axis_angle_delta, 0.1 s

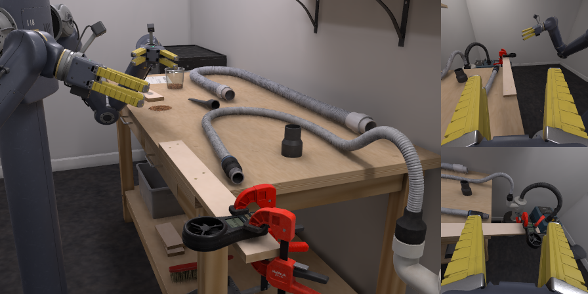R 515 -432 272, 92 15 -37, 21 -97 14, 110. L 407 175 250, 28 -96 -7, -95 -29 11, 110. Camera 732 -1342 478, -6 94 -33, 100 7 0

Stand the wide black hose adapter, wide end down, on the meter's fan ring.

right position: 3.3 3.9 -1.5; rotation: 0.32 0.85 0.42 8.4
left position: 0.0 0.0 0.0
